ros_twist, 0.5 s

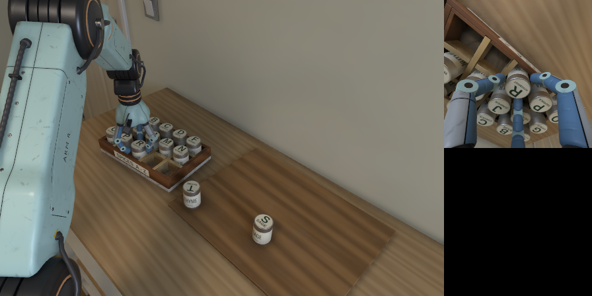R 454 356 76, 1 1 -100, -20 98 0, 49, tips 0 -33 146, 28 16 146, -28 16 146. Base. Camera -14 -304 678, 63 47 -62, 61 -79 1

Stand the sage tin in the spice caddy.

twist: {linear: {x: -0.002, y: -0.008, z: 0.051}, angular: {x: 0.00, y: 0.00, z: 0.00}}
gripper: {position: 0.050}
thumb: {thumb_x: 0.000, thumb_y: -0.003, thumb_z: 0.000}
index: {index_x: 0.000, index_y: 0.000, index_z: 0.000}
middle: {middle_x: -0.003, middle_y: 0.001, middle_z: 0.000}
cmd_vel: {linear: {x: 0.000, y: 0.000}, angular: {z: 0.000}}
